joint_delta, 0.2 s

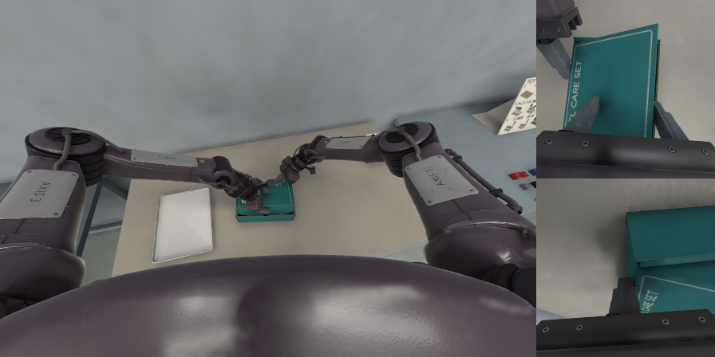R joints 75 18 -130 55 -17 36 -123, 548 -68 72, -7 57 -82, -100 -4 6, 0. L joints 79 27 -121 98 -29 -11 62, 426 -10 120, 11 -43 -90, -99 1 -13, 75. Torso joints 935. Base. Camera 125 -4 791, 52 -3 -85, -5 -100 0

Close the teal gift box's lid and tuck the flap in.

R495499500500500503501500 L488501490511524454486506 B500500500
